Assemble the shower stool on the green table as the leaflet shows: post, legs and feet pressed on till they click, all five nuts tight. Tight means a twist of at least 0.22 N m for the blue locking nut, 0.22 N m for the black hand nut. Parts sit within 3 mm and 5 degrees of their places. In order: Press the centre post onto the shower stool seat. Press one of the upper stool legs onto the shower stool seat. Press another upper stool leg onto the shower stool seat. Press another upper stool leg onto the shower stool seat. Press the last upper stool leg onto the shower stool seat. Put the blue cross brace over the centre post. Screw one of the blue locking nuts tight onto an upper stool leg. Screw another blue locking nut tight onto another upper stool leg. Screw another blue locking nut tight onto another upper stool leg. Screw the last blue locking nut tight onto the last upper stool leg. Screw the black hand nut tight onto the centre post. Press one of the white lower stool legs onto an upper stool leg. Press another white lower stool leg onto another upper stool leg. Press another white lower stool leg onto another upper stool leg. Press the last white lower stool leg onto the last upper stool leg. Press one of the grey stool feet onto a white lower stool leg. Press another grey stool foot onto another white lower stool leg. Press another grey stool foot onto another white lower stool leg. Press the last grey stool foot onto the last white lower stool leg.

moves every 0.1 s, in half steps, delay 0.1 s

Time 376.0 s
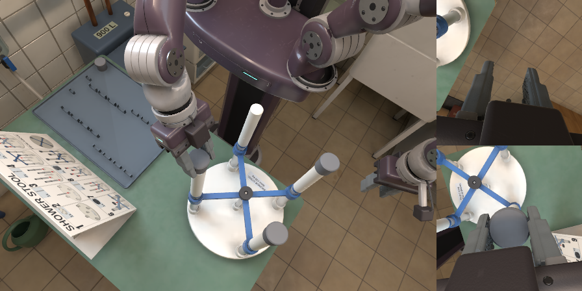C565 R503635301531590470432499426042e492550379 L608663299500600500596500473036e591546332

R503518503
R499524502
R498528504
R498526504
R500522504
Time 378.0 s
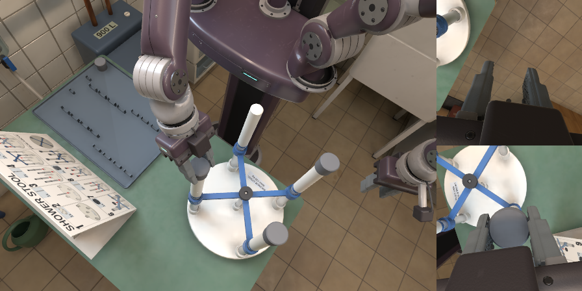C565 R504644301530591470432498426042e492553376 L608663299500600500596500473036e591546333

hold
hold
hold
R498496504
R498504504
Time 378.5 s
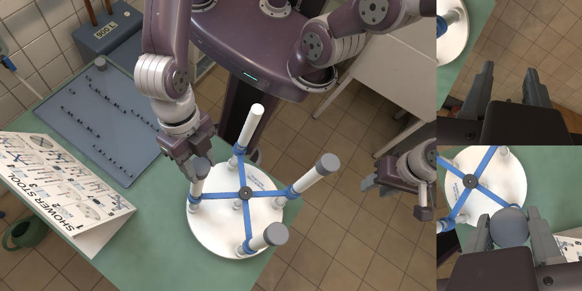C565 R504643301529591470432498426042e492553376 L608663299500600500596500473036e591546333

R499504506
hold
R505500504501500498500
hold
hold
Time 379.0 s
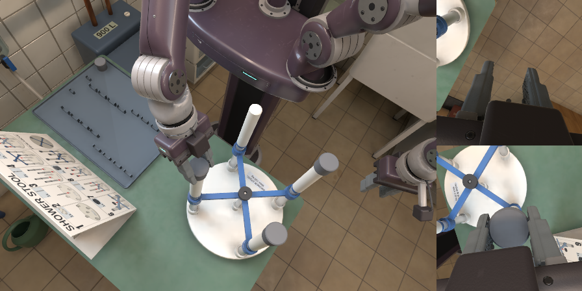C565 R504644301530590470433498426042e492553376 L608663299500600500596500473036e591546332

hold
R501500507501500498512
hold
hold
hold
R498500504
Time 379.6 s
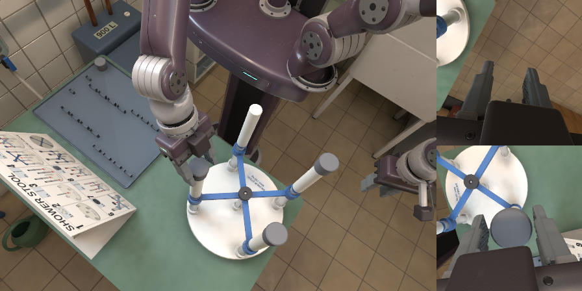C565 R504644301531590470433498426054e492553376 L608663300500600500596500473036e591546332

R498482504
R498458504
R497446507501516498500
R490446513503536497500
R474464530509554495500
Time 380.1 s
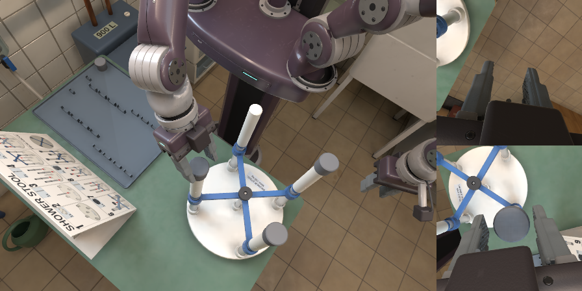C565 R504637301530590469429499429054e492550379 L608663299500600500596500473036e591546332

R456484546511568494500
R438510562513574495500
R426528573512572497500
R422540577512566499500
R422548577510560498500
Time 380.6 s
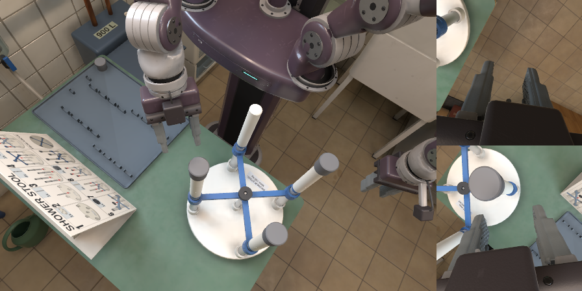C565 R491635313514592464402508481054e491543391 L608663300500600500596500473036e591546332

R424552578510556498500
R424554578509554500500
R426556579506552501500
R429558578504550500500
R431558581506548501500
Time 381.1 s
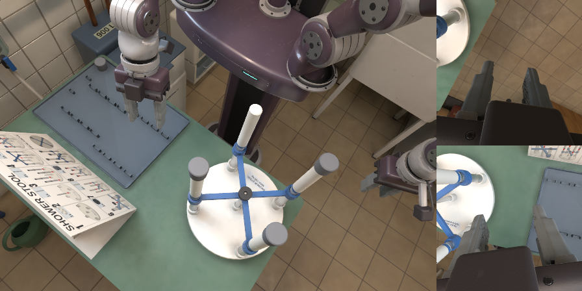C565 R472649333499594467406510532054e486542395 L608663300500600500596500473036e591546332

R432560584506548501500
R432560584505550502500
R432560586505550502500
R433562587505550504500
R434564589507552505500
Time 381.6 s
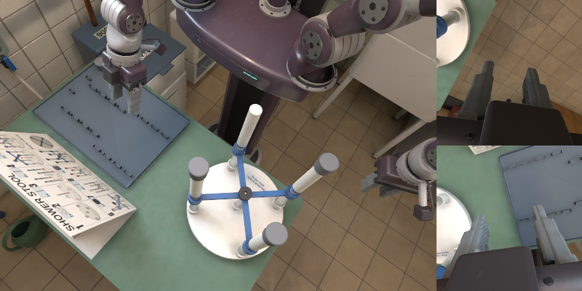C565 R455663352486596474429509570054e478546394 L608663300500600500596500473036e592546332

R437564593508554508500
R438564591508554508500
R443564591509552509500
R444562593509554510500
R448560593510554511500
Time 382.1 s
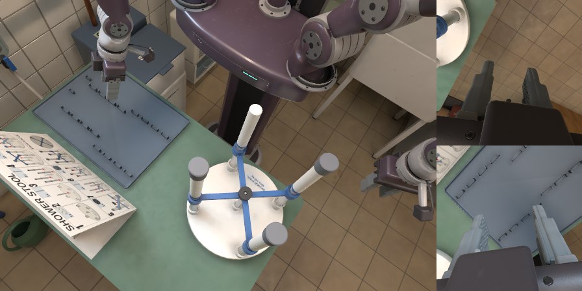C565 R438680374473596489469502595054e461556389 L608663300500600500596500473036e592546332

R450560594510554511500
R454560595510556511500
R456562594512558512500
R459562593512558512500
R461564594510560513500
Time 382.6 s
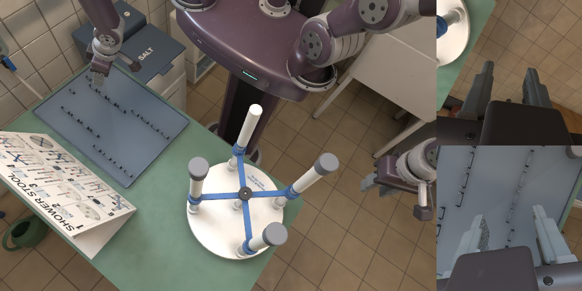C565 R426694396466593510514495599054e444573390 L608663300500600500596500473036e592546332

R463564593508562512500
R464566591508564512500
R468570588507564514500
R471572586506564516500
R476570579504562515500
